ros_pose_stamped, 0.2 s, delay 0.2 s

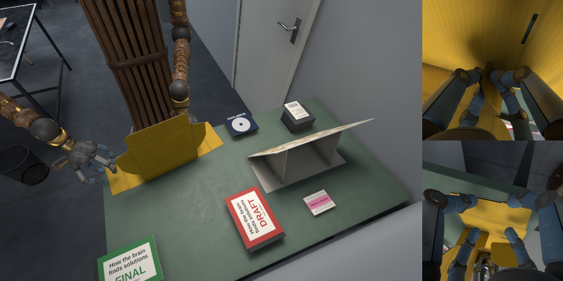R 575 -300 37, 30 36 -88, -77 63 0, 76, tips 0 -48 179, 47 0 178, 0 47 179, -47 0 179. L 599 68 29, 42 -13 -90, -77 46 -43, 0, tips 0 7 175, 11 -6 177, -2 -11 178, -12 6 178. Base. Camera 1152 -17 849, -55 21 -81, 38 92 -2
right_pose: {position: {x: 0.5748, y: -0.3000, z: 0.0366}, orientation: {x: -0.416, y: 0.877, z: 0.103, w: 0.218}}
right_gripper: {position: 0.0757}
right_thumb: {thumb_x: 0.0000, thumb_y: -0.0480, thumb_z: 0.1786}
right_index: {index_x: 0.0466, index_y: 0.0001, index_z: 0.1782}
right_middle: {middle_x: -0.0001, middle_y: 0.0474, middle_z: 0.1787}
right_ring: {ring_x: -0.0475, ring_y: 0.0003, ring_z: 0.1786}
left_pose: {position: {x: 0.5987, y: 0.0682, z: 0.0289}, orientation: {x: -0.489, y: 0.842, z: -0.168, w: 0.153}}
left_gripper: {position: 0.0000}
left_thumb: {thumb_x: 0.0000, thumb_y: 0.0065, thumb_z: 0.1746}
left_index: {index_x: 0.0105, index_y: -0.0062, index_z: 0.1774}
left_middle: {middle_x: -0.0018, middle_y: -0.0111, middle_z: 0.1780}
left_ring: {ring_x: -0.0122, ring_y: 0.0056, ring_z: 0.1779}
base: {forward: 0.0000, left: 0.0000, turn_left: 0.000}

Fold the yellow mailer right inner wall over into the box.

right_pose: {position: {x: 0.5739, y: -0.2862, z: 0.0340}, orientation: {x: -0.417, y: 0.877, z: 0.102, w: 0.217}}
right_gripper: {position: 0.0753}
right_thumb: {thumb_x: 0.0000, thumb_y: -0.0473, thumb_z: 0.1793}
right_index: {index_x: 0.0492, index_y: 0.0001, index_z: 0.1793}
right_middle: {middle_x: -0.0009, middle_y: 0.0475, middle_z: 0.1788}
right_ring: {ring_x: -0.0473, ring_y: 0.0003, ring_z: 0.1785}
left_pose: {position: {x: 0.5972, y: 0.0669, z: 0.0162}, orientation: {x: -0.487, y: 0.844, z: -0.171, w: 0.144}}
left_thumb: {thumb_x: 0.0000, thumb_y: -0.0154, thumb_z: 0.1588}
left_index: {index_x: -0.0287, index_y: -0.0002, index_z: 0.1444}
left_middle: {middle_x: -0.0004, middle_y: 0.0298, middle_z: 0.1439}
left_ring: {ring_x: 0.0282, ring_y: 0.0000, ring_z: 0.1456}
base: {forward: 0.0000, left: -0.0001, turn_left: -0.001}
